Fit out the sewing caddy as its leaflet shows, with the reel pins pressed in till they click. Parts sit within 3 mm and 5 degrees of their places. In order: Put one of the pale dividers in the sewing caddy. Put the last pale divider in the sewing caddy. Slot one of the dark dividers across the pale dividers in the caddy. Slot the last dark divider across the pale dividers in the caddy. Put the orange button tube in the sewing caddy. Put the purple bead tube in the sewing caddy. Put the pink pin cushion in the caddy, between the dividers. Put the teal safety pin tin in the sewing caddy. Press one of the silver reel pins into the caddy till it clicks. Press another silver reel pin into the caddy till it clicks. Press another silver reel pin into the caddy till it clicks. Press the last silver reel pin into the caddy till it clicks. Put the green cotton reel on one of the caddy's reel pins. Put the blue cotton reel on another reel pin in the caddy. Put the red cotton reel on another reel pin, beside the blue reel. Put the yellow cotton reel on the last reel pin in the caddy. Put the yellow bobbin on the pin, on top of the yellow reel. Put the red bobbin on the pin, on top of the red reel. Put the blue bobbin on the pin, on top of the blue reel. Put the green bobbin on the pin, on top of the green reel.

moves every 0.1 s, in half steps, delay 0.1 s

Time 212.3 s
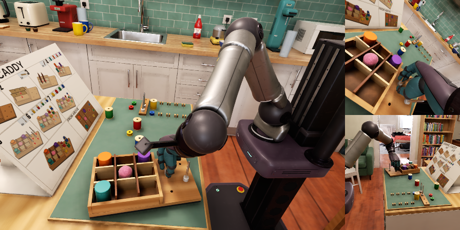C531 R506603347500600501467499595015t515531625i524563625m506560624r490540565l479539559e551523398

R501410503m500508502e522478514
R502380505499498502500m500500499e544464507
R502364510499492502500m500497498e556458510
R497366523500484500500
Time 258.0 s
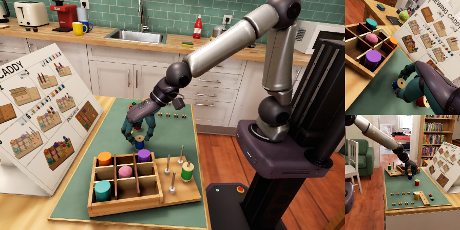C531 R483604379500600500404500472028t515525624i524568625m507569625r490541566l478540559e579505415

Rt500499500i499500500m500496500
Rm500496500
Rt500504499i499497499m500499500
Rt500511498i500494499m500499499r500500498l501500499
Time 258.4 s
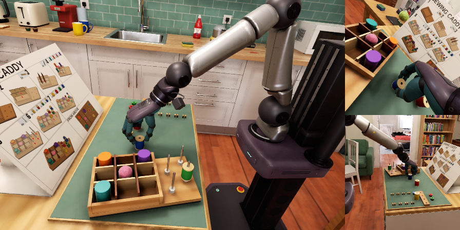C531 R483604379500600500404500472026t515524624i523566626m507565625r490541566l478540559e579505415

R501496503r500500497l501500497
R502486501t501510498m500497499
R504472500t501510498i499494499r500500497
R514458494500498500500t501510498i499492498m499495498r500500497l500500498
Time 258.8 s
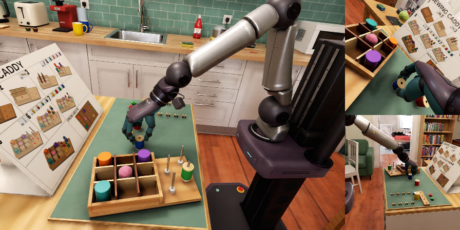C531 R483603379500600500404500472024t515527624i524565626m507566625r490540563l479540557e579505415

R524450488t501511498l500500498
R539444478r500500497l500501498
R553442469t502512497l500501498
R571440461500498500500r500501497l500501498
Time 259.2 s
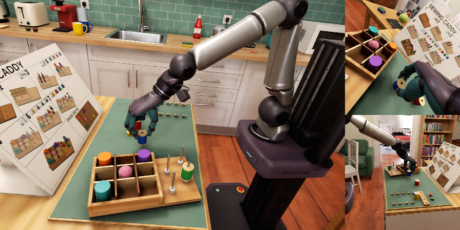C531 R486596377500600500404500472023t515527624i524564626m506565625r490540560l479540555e585504415

R582440453l500501498
R592438447i498492498m500495499r499501498l500501498
R595438444501498498500t501513497r499501498
R593444445t501514496i498491497m500495498
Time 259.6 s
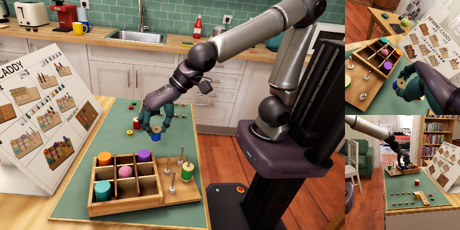C531 R498587370499600500404499471023t515527624i524564626m506565625r490541557l478541552e598501416

R585454450r500501499
R568476462500498500500r500501499
R552498471
R531508485
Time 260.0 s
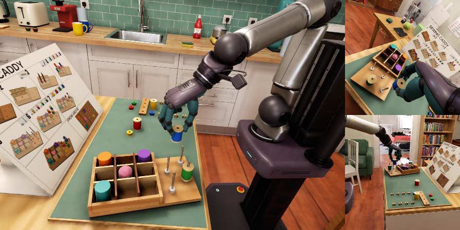C531 R512579361500600500405500470022t515527624i524564625m506564625r490542556l478542551e608501418

hold
hold
hold
hold
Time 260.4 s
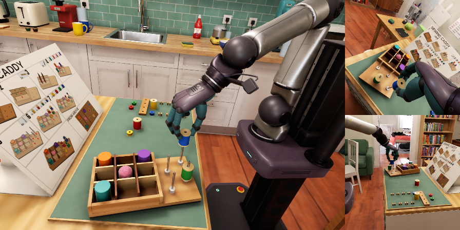C531 R516580359500600500405500470022t515527624i524564625m506564624r490543556l478542551e610501419

R501504503
R501508503498500499500
R502514501
R500514500
R500514500
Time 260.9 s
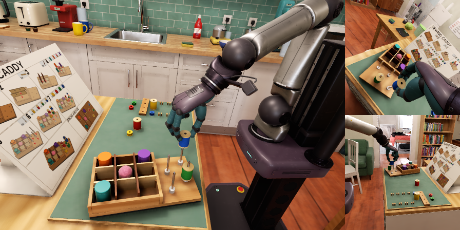C531 R516582359500600500405500470022t515527624i524564625m506564624r490543556l478542551e609501419

R501512503
hold
hold
hold
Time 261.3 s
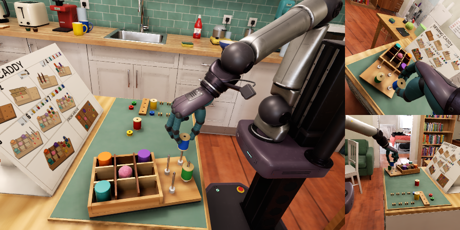C531 R516584359500600500405500470022t515527624i524564625m506564624r490543556l478542551e608501418

hold
R501512503
R502528501
R502542501
R502548501
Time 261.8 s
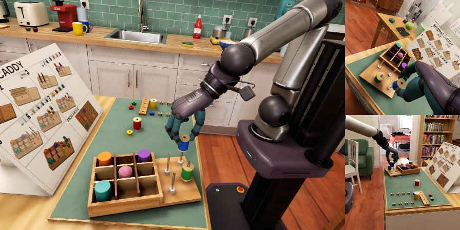C531 R516585359500600500405500470022t515527624i524564625m506564624r490543556l478542551e608501418

R501548503
R501542503
R502534501
R502526501
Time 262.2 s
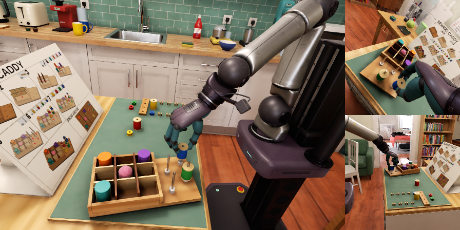C531 R516593359500600500405500470022t515527624i524564625m506564624r490543556l478542551e604501417

R502516501
hold
hold
hold
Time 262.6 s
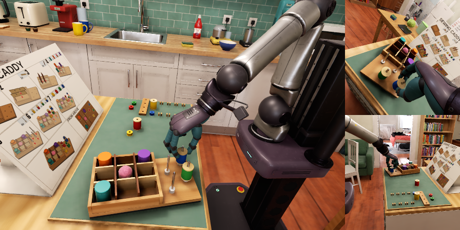C531 R516597358500600500405500470022t515527624i524564625m506564624r490543556l478542551e602501416

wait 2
Rt501507499i499495499m500498500
Rt500499500i500499500m500499500
Rt500498500i500502500m500502500
Rt500496500i500504500m500504500
Rt500494500i500509500m500508500r500499502l500499501
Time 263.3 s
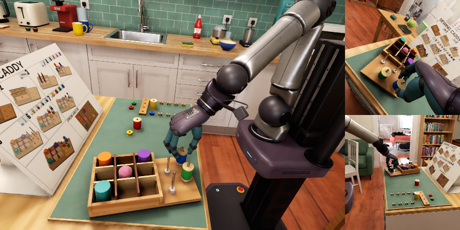C531 R516597358500600500405500470026t515524624i524566626m506565625r490543556l478542551e602501416

Rm500507500r500497503l500500503
R501498503t500498500i500505500r500498506l500499504
Ri500501500r500499504l501497504
R501490503r500500503l501498505
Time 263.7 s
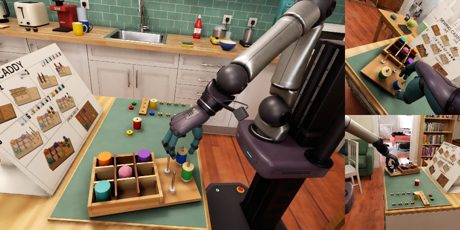C531 R516597358500600500405500470038t515520624i524574626m506573625r490540560l478541554e602501416

R501474503r500500502
R499452506r500500502
R494432511500502500500r500500502l500500502
R478430529r500500502
